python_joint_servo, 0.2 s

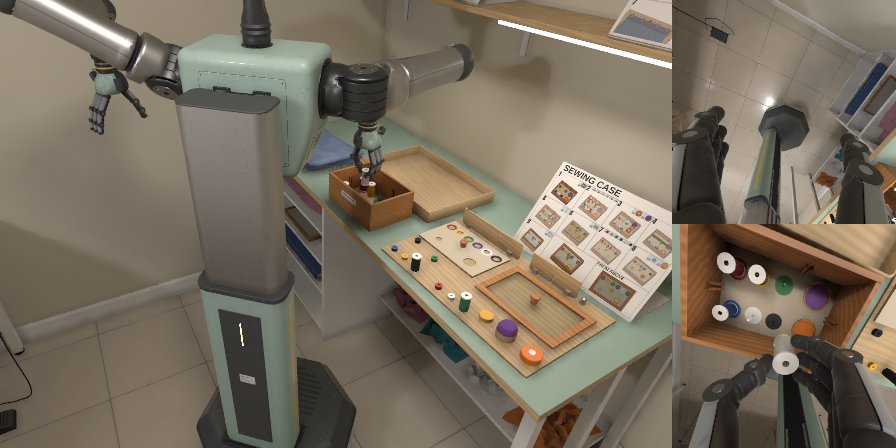R joints 93 37 -110 110 -73 -3 -87, 466 -181 177, -2 -2 -100, -36 -93 3, 23, tips 0 -20 145, 23 17 146, 0 21 148, -23 17 146. L joints 43 138 -52 135 -66 24 -101, 198 527 370, 1 0 -100, 90 -43 1, 126, tips 0 76 145, 23 -74 147, 0 -74 147, -23 -74 147. Torso joints 858. Base. Camera -934 -436 917, 80 20 -56, 26 -97 2
right.servo_j([1.628, 0.642, -1.928, 1.914, -1.278, -0.056, -1.519])
right.gripper.move(0.023)
right.move_thumb(0.000, -0.020, 0.145)
right.move_index(0.023, 0.017, 0.146)
right.move_middle(0.000, 0.021, 0.148)
right.move_ring(-0.023, 0.017, 0.146)
left.servo_j([0.755, 2.411, -0.907, 2.365, -1.158, 0.420, -1.771])
left.gripper.move(0.126)
left.move_thumb(0.000, 0.076, 0.145)
left.move_index(0.023, -0.074, 0.147)
left.move_middle(0.000, -0.074, 0.147)
left.move_ring(-0.023, -0.074, 0.147)
torso.move(0.858)
base.move(0.000, 0.000, 0.000)

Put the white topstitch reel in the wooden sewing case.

right.servo_j([1.623, 0.515, -1.945, 1.774, -1.242, -0.023, -1.571])
right.gripper.move(0.008)
right.move_thumb(0.000, -0.016, 0.144)
right.move_index(0.023, 0.016, 0.147)
right.move_middle(0.000, 0.015, 0.146)
right.move_ring(-0.023, 0.016, 0.147)
left.servo_j([0.757, 2.400, -0.930, 2.367, -1.148, 0.397, -1.770])
torso.move(0.866)
